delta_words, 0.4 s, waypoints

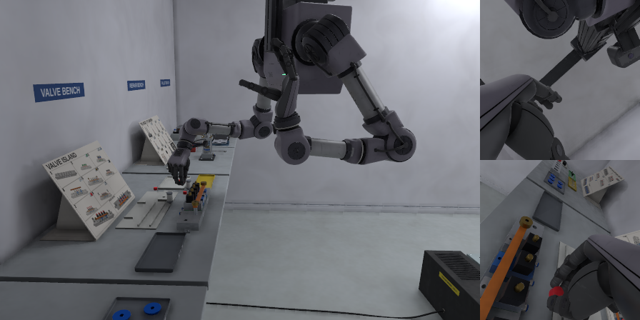R -236 430 1357, -1 100 0, -29 0 -96, 10, tips 15 33 124, 21 57 125, 5 58 125, -12 42 56, -28 39 52. L 46 -28 845, -78 -62 -4, -62 78 -4, 96, tips 15 12 123, 26 -105 124, 5 -106 125, -16 -106 122, -40 -102 103. Base. Camera 545, 0 24 97, 100 -1 0

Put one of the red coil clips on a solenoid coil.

R right 49 up 15 away 1 tipaway 0 close 10t502514496i499493497m500493497r500501499l500501499 L right 1 tipright 1t500500500i500500500m500500500 B500500500
